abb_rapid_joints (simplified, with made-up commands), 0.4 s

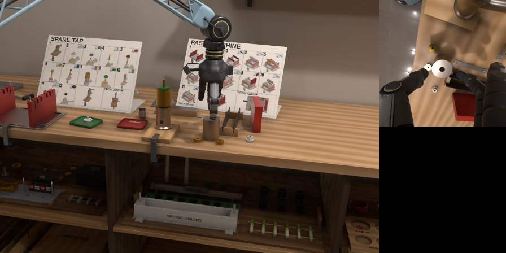R joints 37 55 -15 68 16 58 -70, 660 -597 111, 2 0 -100, 96 28 2, 67, tips 0 -47 175, 30 113 167, 0 44 178, -30 118 162. Torso joints 557. Camera -794 -851 600, 91 21 -35, 23 -97 3
MoveAbsJ [36.9,54.7,-15.3,68.3,15.7,57.9,-70.1], v10, fine, tool0;
g_MoveTo 67.5;
Set_thumb [0.0,-46.7,175.1];
Set_index [30.3,113.0,166.7];
Set_middle [0.0,44.1,177.8];
Set_ring [-30.3,118.1,162.3];
Set_torso [557.1];

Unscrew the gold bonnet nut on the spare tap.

MoveAbsJ [32.8,52.5,-22.4,68.1,20.5,62.2,-41.5], v150, fine, tool0;
g_MoveTo 68.3;
Set_thumb [0.0,-46.6,175.2];
Set_index [30.3,121.4,160.2];
Set_middle [0.0,44.4,177.9];
Set_ring [-30.3,124.4,157.2];
